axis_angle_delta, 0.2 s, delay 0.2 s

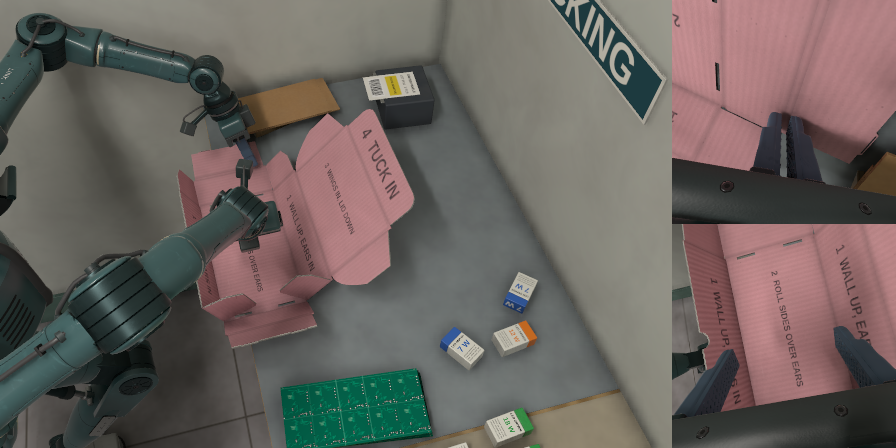R 476 102 868, 3 49 -87, 100 -2 2, 93. L 527 359 772, 25 -31 -92, 0 95 -33, 7. Base. Camera 438 -626 1821, 16 58 -80, 96 -28 -1

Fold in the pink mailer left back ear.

right position: 0.0 3.6 -6.9; rotation: 0.78 -0.55 -0.30 0.3; gripper: 9.4
left position: 6.5 3.1 0.0; rotation: -0.96 0.16 0.22 12.9; gripper: 0.0
base: 0.0 0.0 0.0
